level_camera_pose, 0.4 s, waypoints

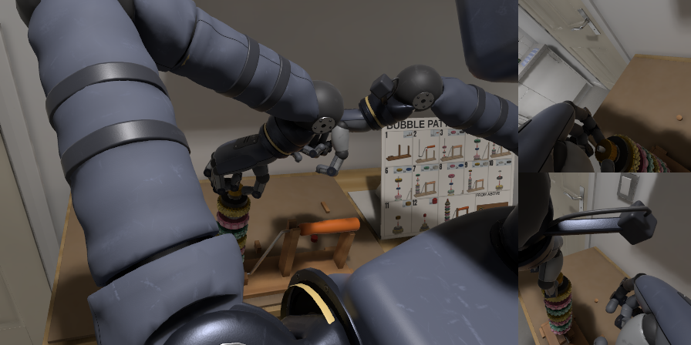R 129 385 562, -30 89 -34, -76 0 65, 18, tips 17 23 107, 17 70 108, 6 43 74, -10 41 65, -21 39 60. L 4 420 515, -1 100 -1, 98 1 -20, 10, tips 18 -29 106, 18 -64 107, 6 -43 70, -10 -40 62, -21 -39 56. Base. Camera 670, 7 58 81, 99 -11 0
R532596390470589466424500565018t500500500i500500500m500500500r500500500l500500500 L501605379499600499598501480010t500500500i500500500m500500500r500500500l500500500 B500500500

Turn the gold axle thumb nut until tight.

L500605379500600500551500414000t501489496i502512495m500500496r500500496l500500498
